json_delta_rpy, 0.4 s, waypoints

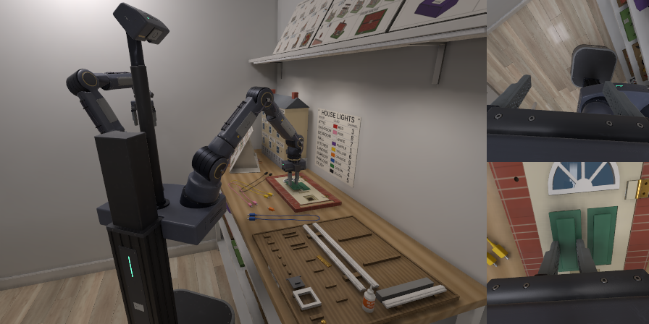R 451 -466 926, 1 0 -100, 57 -82 0, 25. L 323 311 1230, 0 0 -100, 0 -100 0, 110. Base. Camera -807 -672 1471, 89 34 -32, 34 -94 -3

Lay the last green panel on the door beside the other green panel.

{"right": {"position": {"x": -1.2, "y": -0.5, "z": -1.7}, "rotation": {"roll": 0.0, "pitch": -0.2, "yaw": 0.0}, "grip": 0.00}, "left": {"position": {"x": -0.5, "y": 0.0, "z": 0.1}}, "base": {"forward": -0.1, "left": 0.0, "turn_left": 0.0}}
